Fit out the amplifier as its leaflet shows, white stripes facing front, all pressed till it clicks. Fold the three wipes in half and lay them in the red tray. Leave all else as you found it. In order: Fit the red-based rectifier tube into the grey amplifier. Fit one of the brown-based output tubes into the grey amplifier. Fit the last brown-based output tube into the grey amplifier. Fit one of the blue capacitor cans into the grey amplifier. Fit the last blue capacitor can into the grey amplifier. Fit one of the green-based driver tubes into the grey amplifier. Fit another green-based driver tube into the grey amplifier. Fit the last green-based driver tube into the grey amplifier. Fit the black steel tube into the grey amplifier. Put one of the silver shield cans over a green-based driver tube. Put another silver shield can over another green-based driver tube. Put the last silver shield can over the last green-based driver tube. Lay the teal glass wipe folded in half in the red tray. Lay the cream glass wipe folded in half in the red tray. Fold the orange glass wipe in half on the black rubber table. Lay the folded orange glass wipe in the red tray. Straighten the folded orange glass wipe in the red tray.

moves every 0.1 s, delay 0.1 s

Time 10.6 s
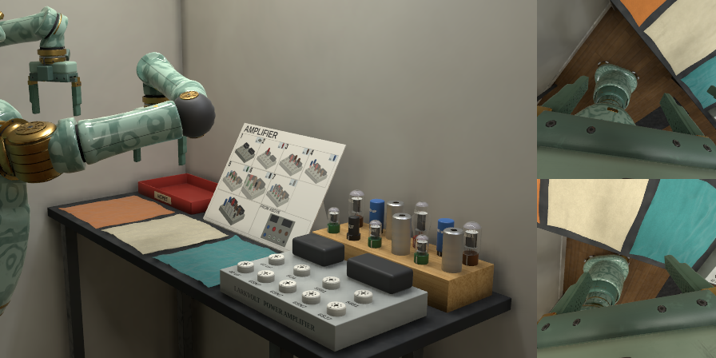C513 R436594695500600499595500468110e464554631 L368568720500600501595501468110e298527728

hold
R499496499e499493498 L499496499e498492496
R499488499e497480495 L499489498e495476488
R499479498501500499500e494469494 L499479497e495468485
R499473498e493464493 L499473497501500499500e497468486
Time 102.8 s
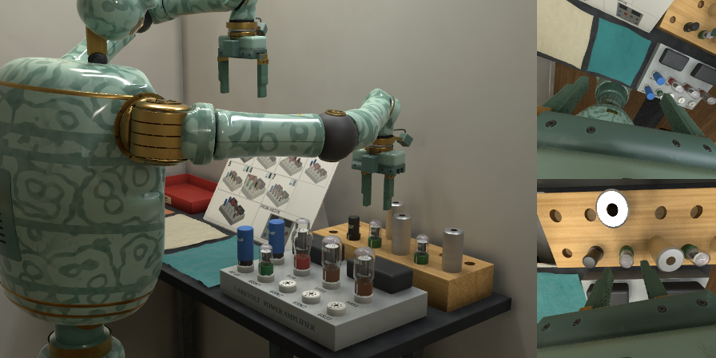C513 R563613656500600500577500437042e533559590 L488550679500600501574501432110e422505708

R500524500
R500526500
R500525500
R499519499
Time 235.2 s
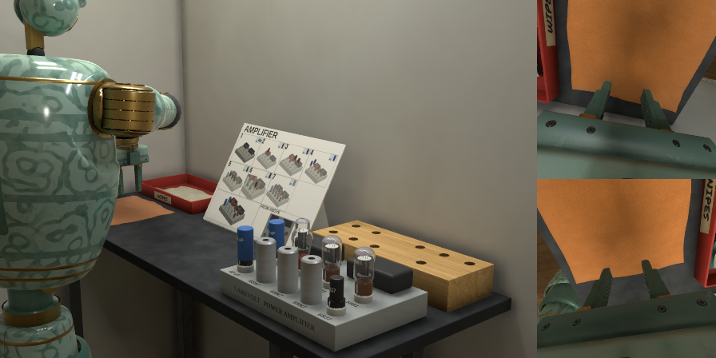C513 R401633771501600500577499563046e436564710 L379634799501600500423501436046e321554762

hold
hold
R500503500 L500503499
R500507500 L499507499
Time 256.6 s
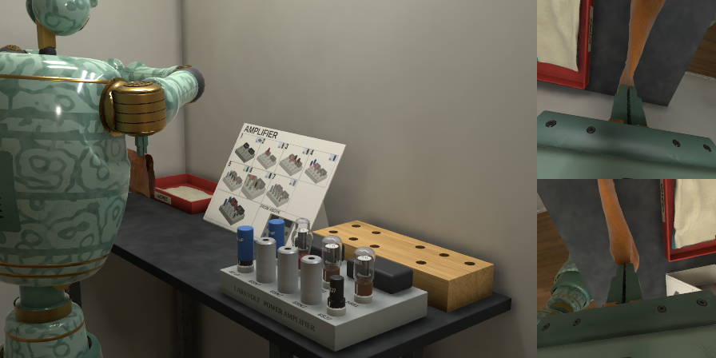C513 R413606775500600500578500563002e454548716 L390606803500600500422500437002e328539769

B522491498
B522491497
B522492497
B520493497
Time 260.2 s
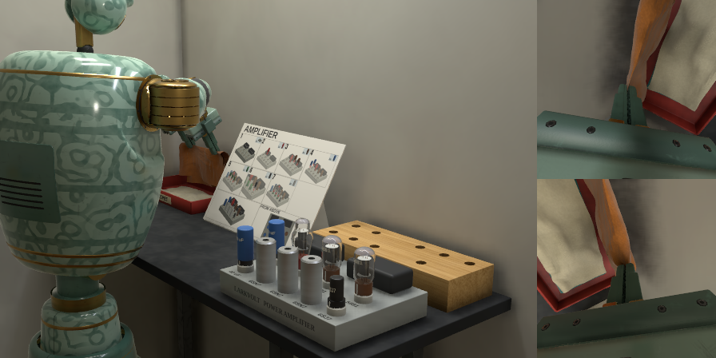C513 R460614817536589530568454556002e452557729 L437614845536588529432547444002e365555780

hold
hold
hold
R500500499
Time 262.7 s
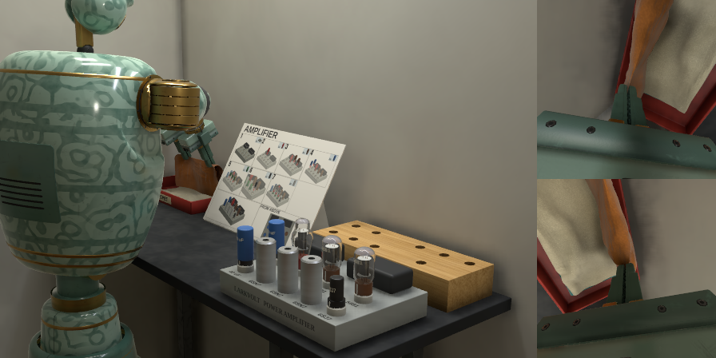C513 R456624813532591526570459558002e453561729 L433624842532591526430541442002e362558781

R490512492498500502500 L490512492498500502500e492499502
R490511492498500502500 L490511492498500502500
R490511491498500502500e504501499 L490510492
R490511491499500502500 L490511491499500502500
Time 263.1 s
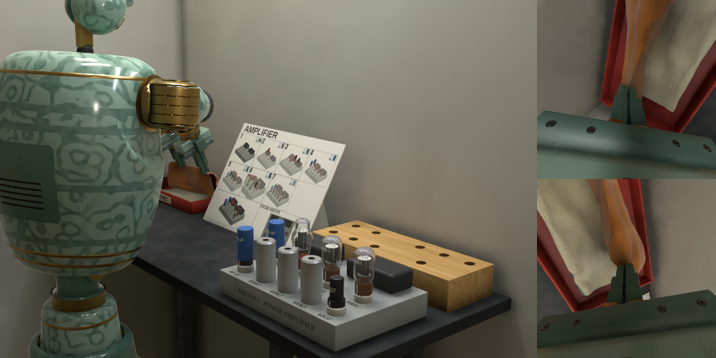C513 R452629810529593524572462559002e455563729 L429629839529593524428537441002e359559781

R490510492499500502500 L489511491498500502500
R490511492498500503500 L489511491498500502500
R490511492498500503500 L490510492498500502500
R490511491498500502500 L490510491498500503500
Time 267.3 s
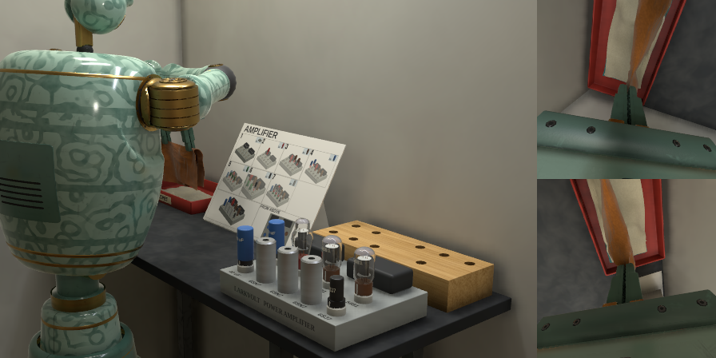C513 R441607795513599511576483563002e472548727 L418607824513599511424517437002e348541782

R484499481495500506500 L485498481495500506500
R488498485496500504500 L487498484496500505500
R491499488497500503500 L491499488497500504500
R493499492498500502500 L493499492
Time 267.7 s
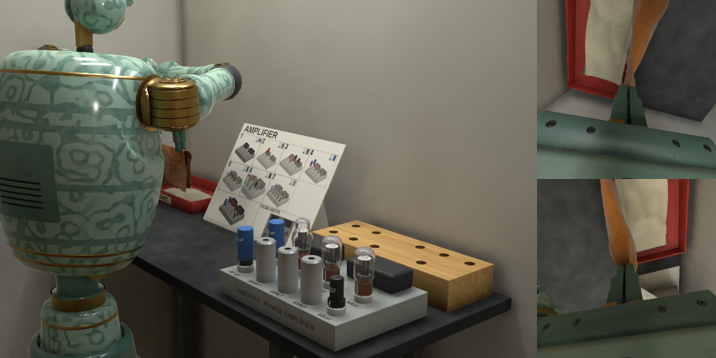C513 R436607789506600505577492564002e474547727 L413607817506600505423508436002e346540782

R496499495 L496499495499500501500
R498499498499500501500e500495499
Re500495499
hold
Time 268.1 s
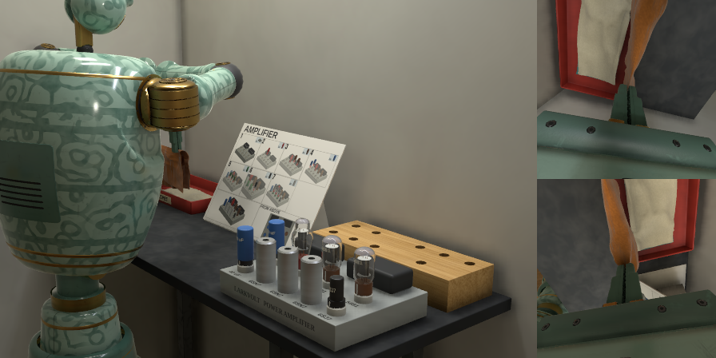C513 R434607786504600503577495564002e474546726 L411606815504600503423505436002e344539782

hold
hold
B497501500
B488505501
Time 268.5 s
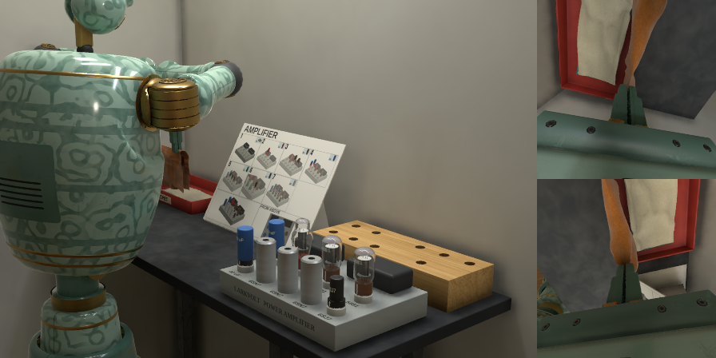C513 R434606786504600503577495564002e474546726 L411606815504600503423505436002e344539782

B474510502
B462515503
B455519503
B454519503
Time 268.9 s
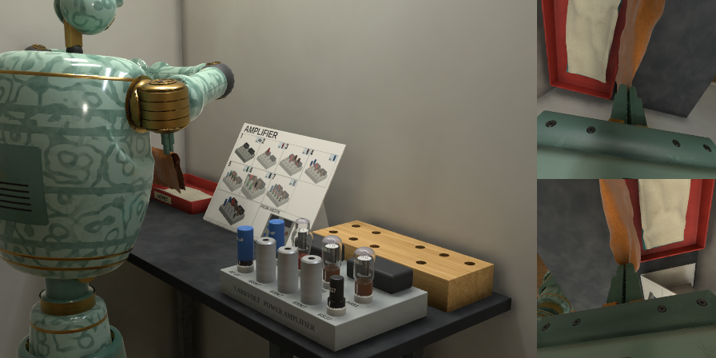C513 R427607780504600503577495564002e466546720 L404607809504600503423505436002e337539775

R500500500 B460516503
B472511502
B486506501
hold
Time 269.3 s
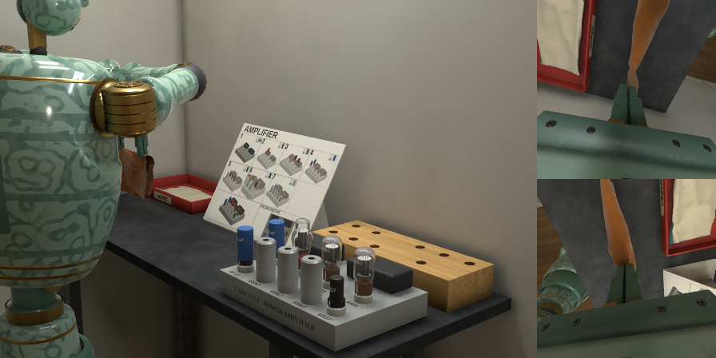C513 R411606768504600503576494565002e452546709 L388606796505600504424506435002e322539763

hold
hold
hold
hold
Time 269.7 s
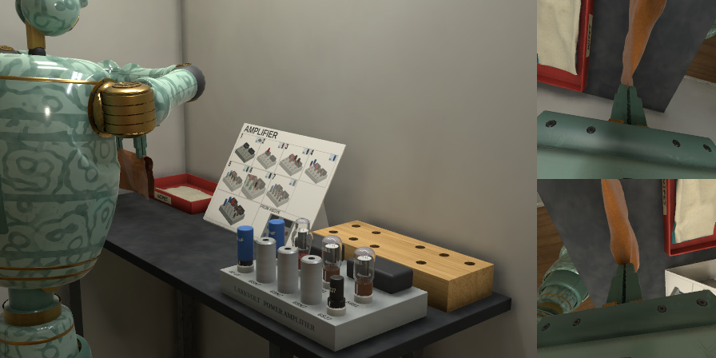C513 R411607768504600503576495565002e452546708 L388607796504600503424505435002e321539762

hold
hold
hold
hold
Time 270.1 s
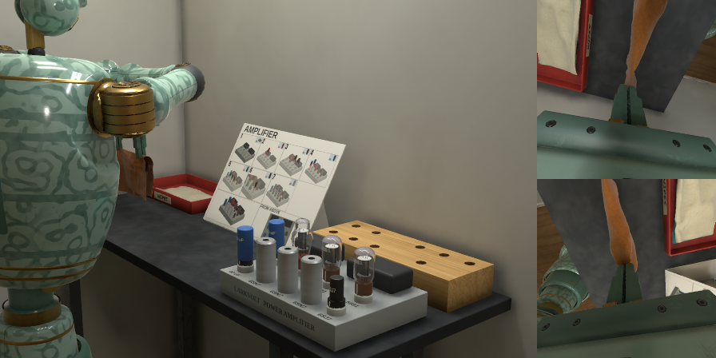C513 R411607768504600503576495565002e452546708 L388607796504600503424505435002e321539762

hold
hold
hold
hold
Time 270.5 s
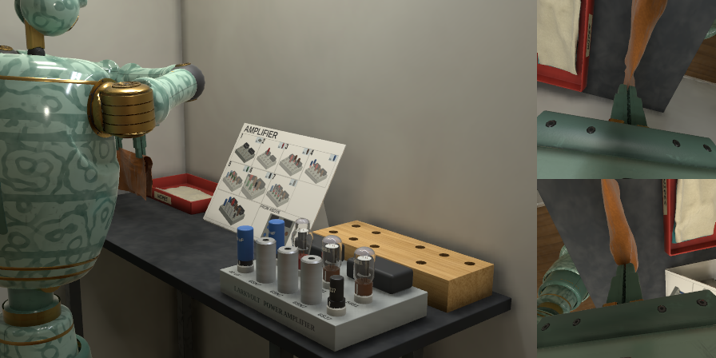C513 R411607768504600503576495565002e452546708 L388607796504600504424505435002e321539762

hold
hold
hold
hold
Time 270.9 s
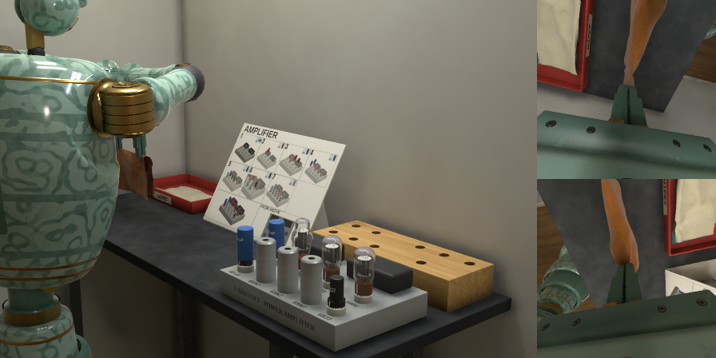C513 R411607768504600503576495565002e452546708 L388606796504600504424505435002e321539762

hold
hold
hold
hold
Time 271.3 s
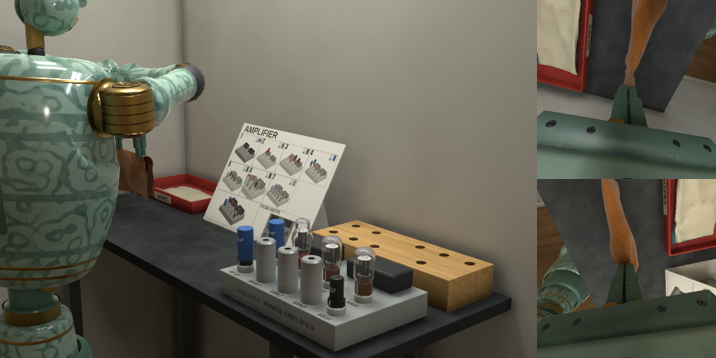C513 R411606768504600503576495565002e452546708 L388606796504600504424505435002e321539762

hold
hold
hold
hold
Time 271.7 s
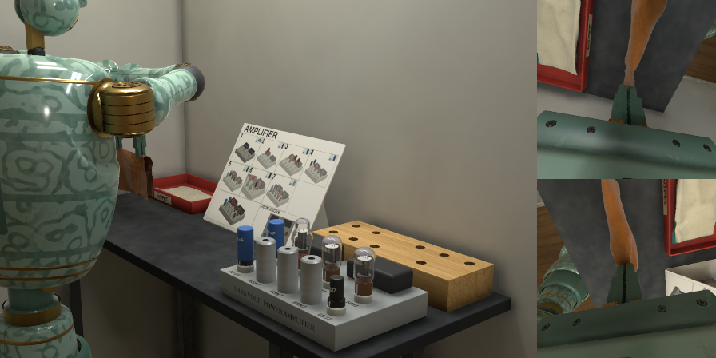C513 R411606768504600503576495565002e452546708 L388606796504600504424505435002e321539762

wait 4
R503500498 L503499498
R507500497 L507500497
R511500495501500499500 L511500495501500499500
R514500493 L514501494
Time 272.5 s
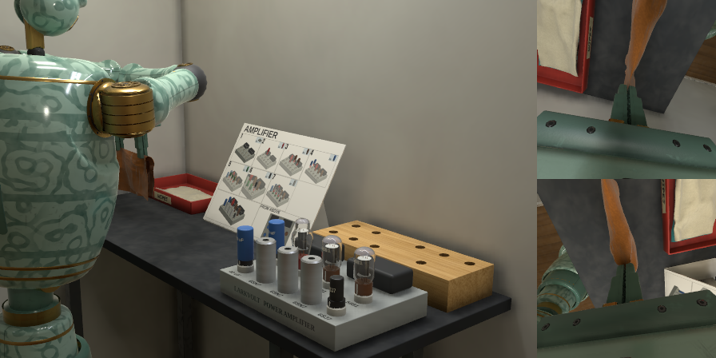C513 R414607767504600504576494565002e454546707 L391607795505600504424506435002e323539762

R518501492501501498500 L518501492501500498500
R521501491501501498500 L521501491502501498500
R522501491501500498500 L521500491502501498500
R522501490501500498500 L522501490
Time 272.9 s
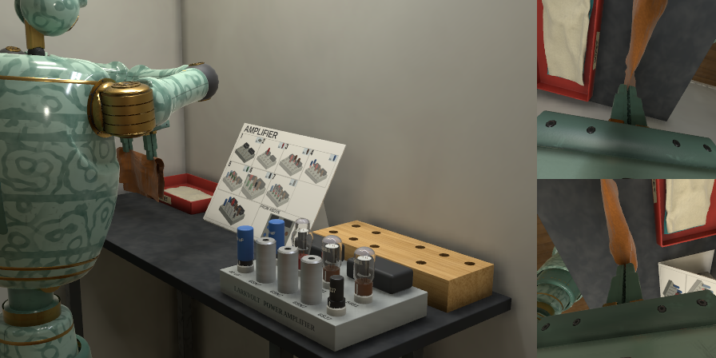C513 R422607764507600506576491564002e463545704 L399607792507600506424509436002e328540762

R522501490501500498500 L521501490501500498500
R522501490501500498500 L521502490502500498500
R522501491501501498500 L522501490502500498500
R521501491502501498500 L522501491501500498500
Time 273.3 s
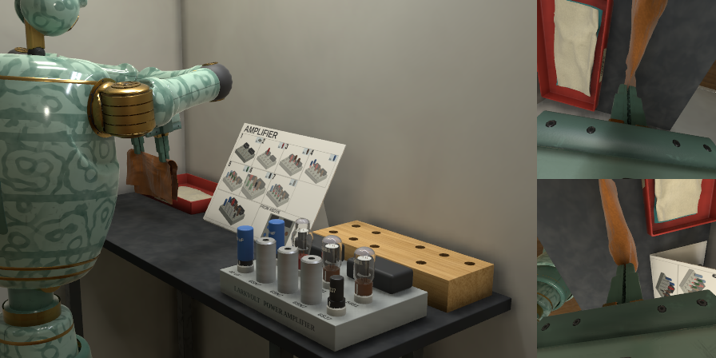C513 R430608760509599507576488564002e469545701 L407608789509599508424512436002e333540762

R522501490 L522501491501500498500e516499496
R522501490501500498500 L521501491502500498500
R522502491501500498500 L521501491502501498500
R521503492502500498500 L521502491502501498500
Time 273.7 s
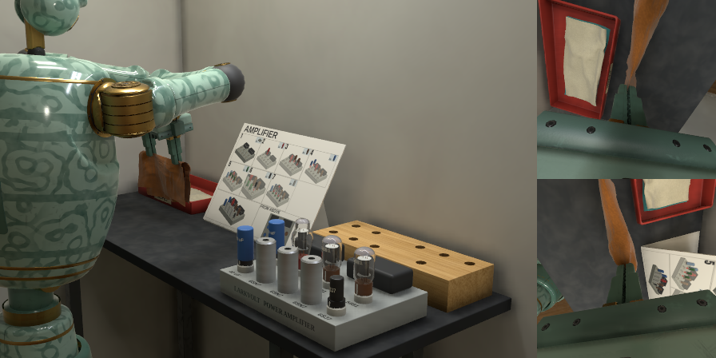C513 R440609756512599510576484563002e478545695 L417609785512599510424516437002e342541760

R520506493502500497500 L520505493502500497500
R519509494502500496500 L519509495502500497500
R518513497503500496500 L518513497503500496500
R517515498503500496500 L517515498504500496500
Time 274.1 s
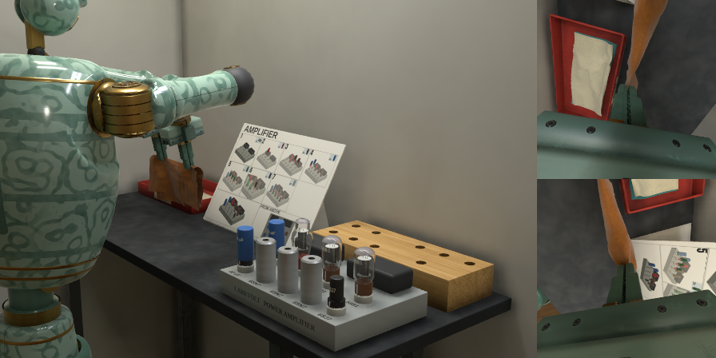C513 R448613754517598514575479562002e483547691 L425613783516598513424521438002e347544758

R515516498503500496500 L515516498504500495500
R512517498503500496500 L512517498503500496500
R505519497 L505518497502500497500
R498519495501500499500 L499519495e499507501
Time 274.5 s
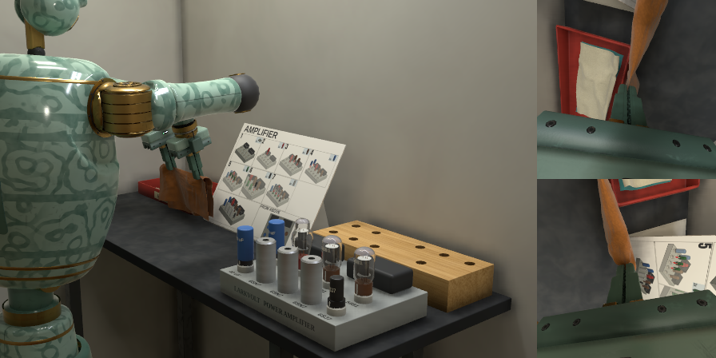C513 R453619754521596517574473562002e485550689 L430619782521596517426527439002e350547758

R492518493 L492519493500500500500e496504502
R490517491 L489518491499500501500
R488517490499500501500 L487517490
R486517489499500502500 L487516489499500501500
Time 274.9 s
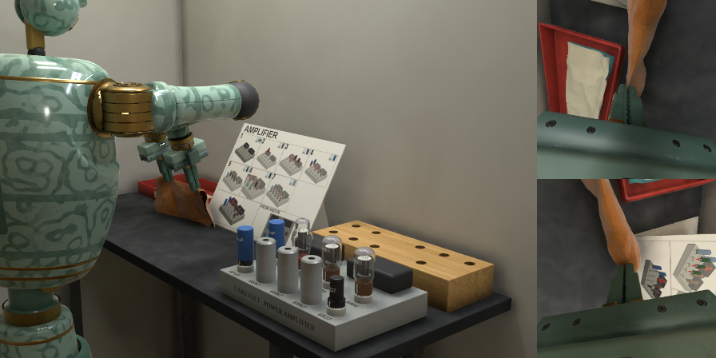C513 R450627751521596517574473561002e485554690 L427627779521596517426527439002e348550759

R486516489499500502500 L486516489499500502500
R486516489499500502500 L486516489498500502500
R486516488498500502500 L486516488498500502500
R486516488498500502500 L486515489498500502500
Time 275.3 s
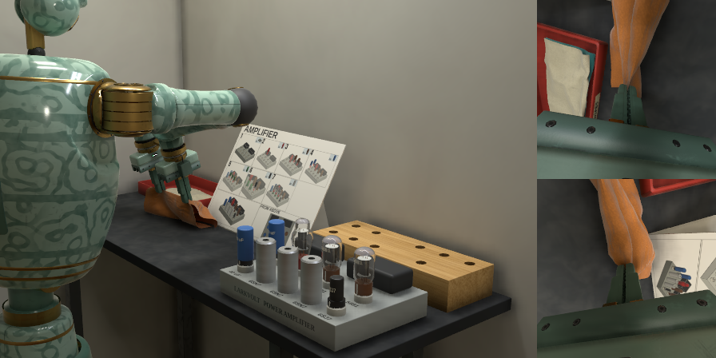C513 R445634746518597516575476562002e484558690 L422634775519597515425524438002e345552760

R486515489 L485515489498500502500
R486515489499500502500 L485515489499500502500
R486515488498500502500 L486515488499500502500
R487515489498500502500 L486515489498500502500
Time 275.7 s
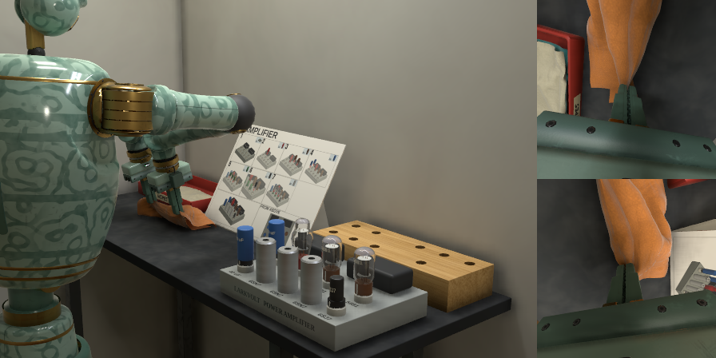C513 R438641741516598513576480562002e482563691 L415641769516598513424521438002e341555761

R487513490 L487513489498500502500
R489511491499500501500 L489510491
R491507493 L492507493500500501500
R493505494500500501500 L494506495
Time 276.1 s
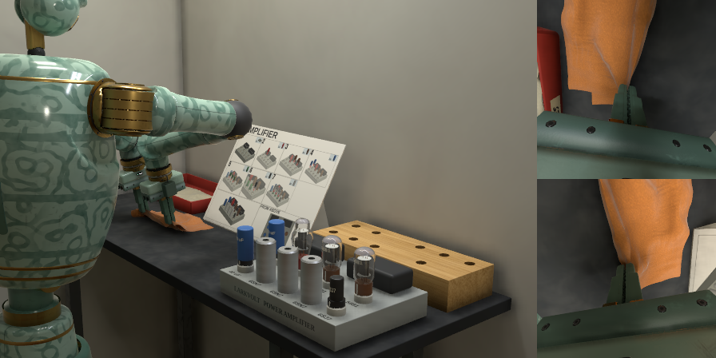C513 R434646738514598511576482563002e481566691 L411646766514598511424518438002e339557761

L496503497500500501500
R499501499
hold
hold
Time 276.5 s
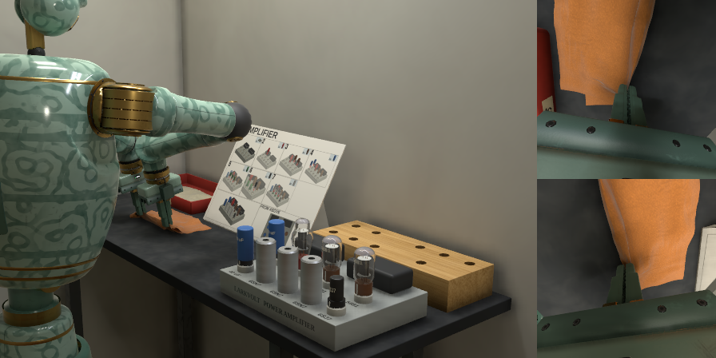C513 R433647737513598511576482563002e481567692 L410647765513598511424517438002e339558761

R498499498 L498500498
R496500496499500500500 L495500496
R493500493499500501500 L492500494499500501500
R490500491 L490500492
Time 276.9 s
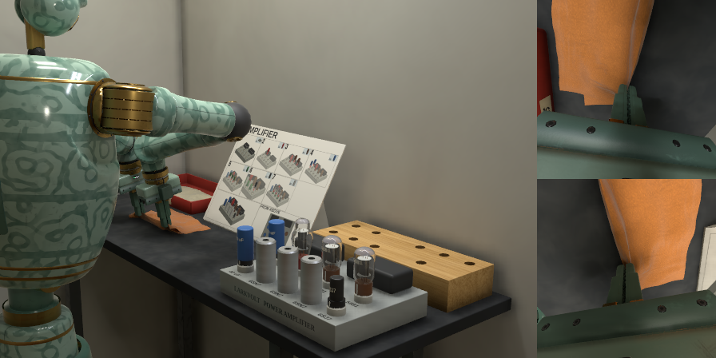C513 R432647736513599511576483563002e480567692 L409647764513598511424517438002e338557761

R489500491499500501500 L489500491499500501500e496494501
R489501491 L489500491499500501500e495494501
R490501491499500501500 L489500492
R490501491 L490500492499500501500
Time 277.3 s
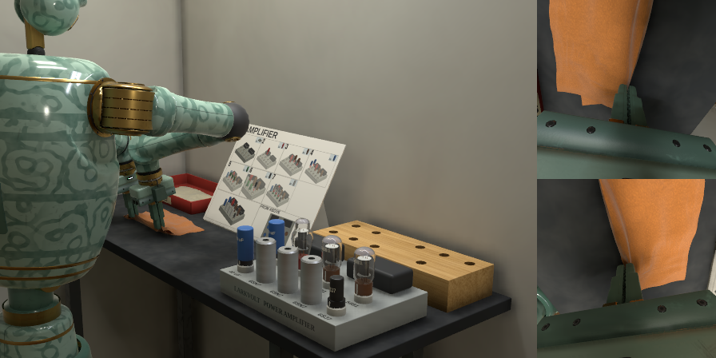C513 R427647732512599510576484563002e479567692 L404647760512599510424515437002e336556762

R491500493499500501500 L492500493
R493500495 L493500495
L496500497500500501500
hold
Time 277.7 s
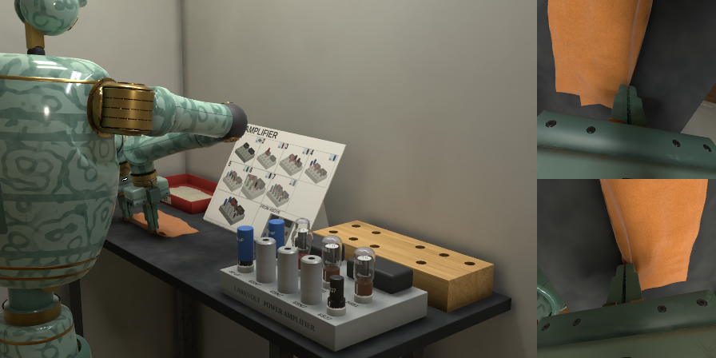C513 R424647730511599509576486563002e478568693 L401647758511599509424514437002e334555762

R500499499
hold
R500499499500500500515 L499499500500500500515
hold
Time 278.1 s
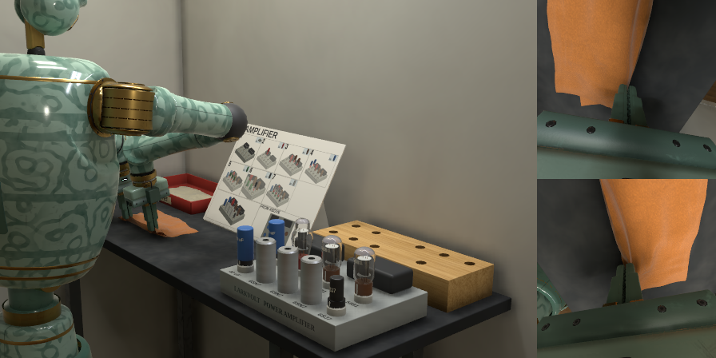C513 R424647729511599509576486563004e478568693 L401647758511599509423514437002e334555762

R500500500
L500500499
hold
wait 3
R500498500 L500495499
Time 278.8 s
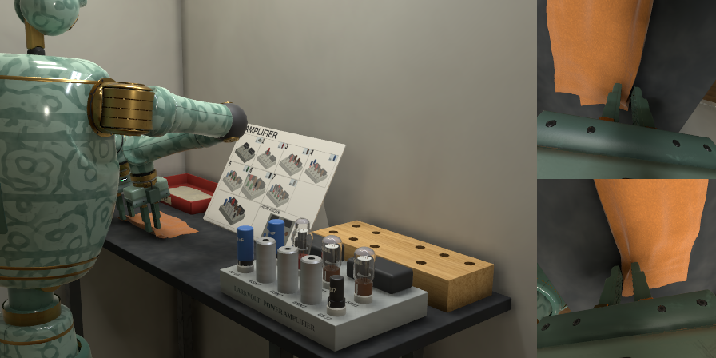C513 R424647729511599509576486563017e478568693 L401647758511599509423514437017e334555762

R500496500 L500490499499500501500
R500493500500500501500 L500483500498500502500
R500491499499500501500 L501480501498499502500
R501490500499500501500 L502481502498496502500
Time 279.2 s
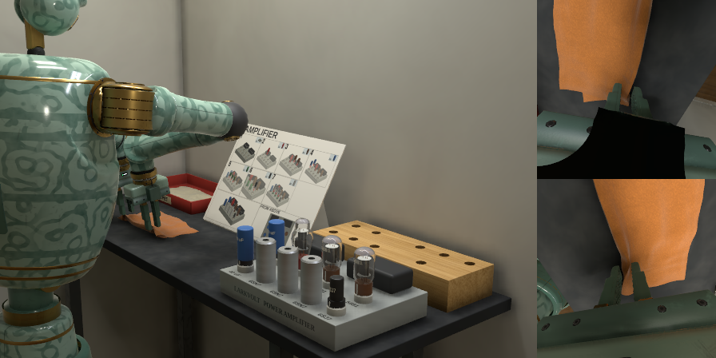C513 R424645730510599508576487563017e479566693 L401642758508599507423511437017e334551762

R500490500499500501500 L503485503498492502500
R501490500499500502500 L504490505498488502500
R501490500 L506493507498485501500
R503490500499500501500 L506496507498484501500
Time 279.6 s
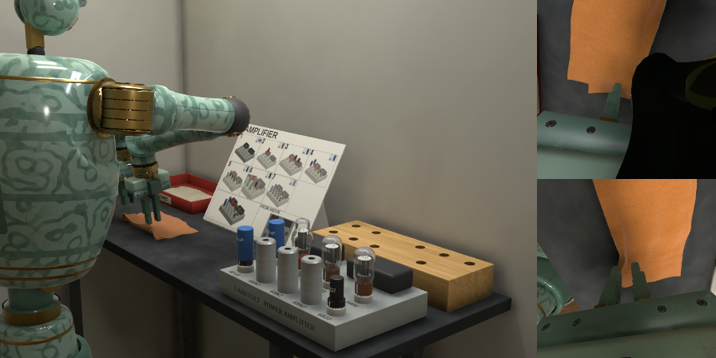C513 R425641730508599507577489563017e480564693 L403637760505600505434507425017e336548762

R503491500499500501500 L506496507499483501500
R504492500499500502500 L506497507499483501500
R505493499 L506496507499483500500
R507494499499500501500 L505496507499483500500
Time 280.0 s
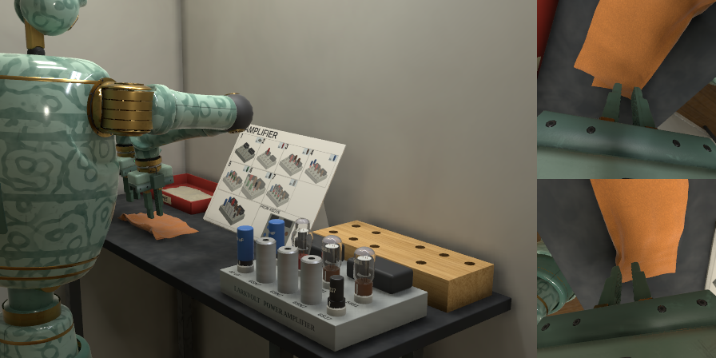C513 R426638730506600506577492564017e482562691 L406636763503600504455505411017e339547761

R507495499498500501500 L505496507498483500500
R508495499 L506497507498483501500
R509495500499500501500 L507497507499484501500
R509496499499500502500 L506496507499484501500
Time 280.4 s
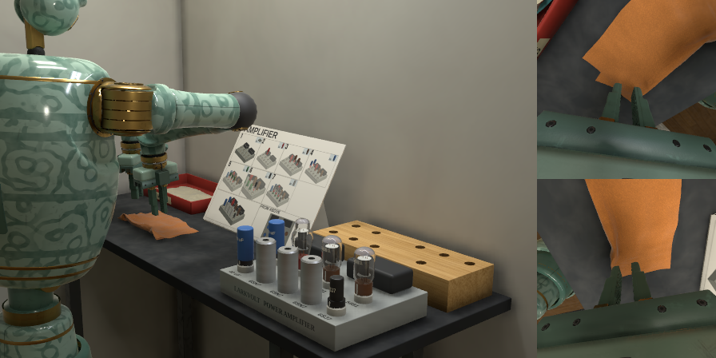C513 R430636730505600504577494564017e485561689 L408635766501600503477503403017e342546760

R509496499 L506496507499483500500e509495497
R509496499499500501500 L506496507499483500500
R509496499499500501500 L506496506499484500500
R509496499499500501500 L506497506498483501500
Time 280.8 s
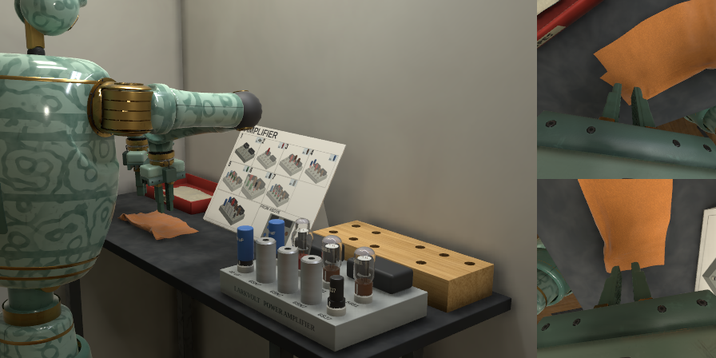C513 R433634730503600502577496564017e487560687 L410633769501600502498502400017e345545759

R509496499499500502500 L507498507498483501500
R509496499 L508499507499483500500
R510498499499500501500 L509500506500483500500
R510499499 L509501506500483500500
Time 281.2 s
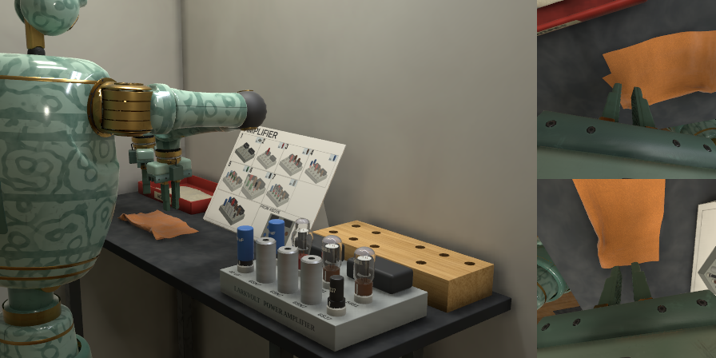C513 R438633729500600501577499564017e490559684 L414633772500600500526500404017e350546758

R509500500 L509501506500484500500
R510500500 L510501507500483500500
R510501499 L510501507500483500500
R509502499 L509501506500484500500e508509497
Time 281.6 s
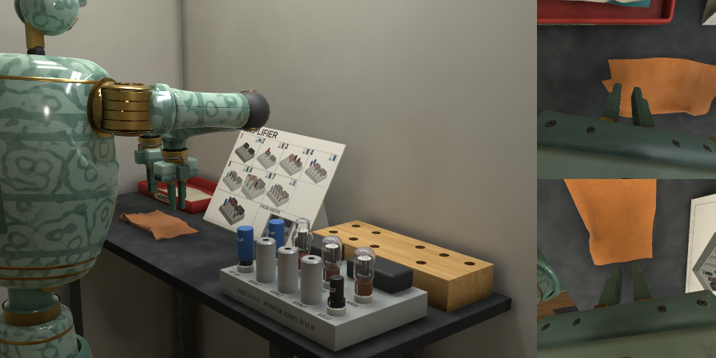C513 R441633730500600500577499564017e492559682 L417633775500600500546500411017e354547756

R508502499 L508501505500486500500
R506501500 L506501504501489500500
R505500500 L505500503501492499500
L503500501
